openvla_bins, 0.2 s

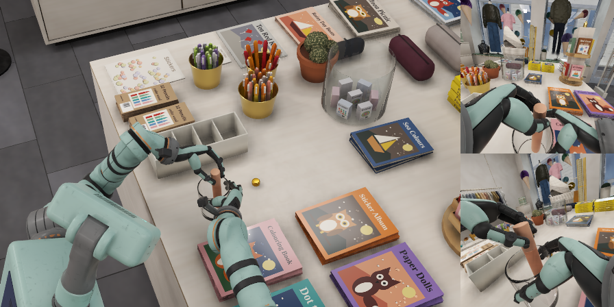R -37 98 1549, -57 -12 81, 75 -48 45, 72, tips 13 -4 105, 17 81 106, 3 80 105. L -33 56 1498, 59 80 12, -67 57 -48, 15, tips 12 -25 104, 18 -51 105, 3 -55 105. Camera 1317, 0 -68 -73

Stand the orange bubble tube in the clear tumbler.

128 128 128 128 128 128 178 127 128 128 128 129 128 128 128 128 129 135 135 128 128 128 0 129 126 127 128 130 127 128 129 127
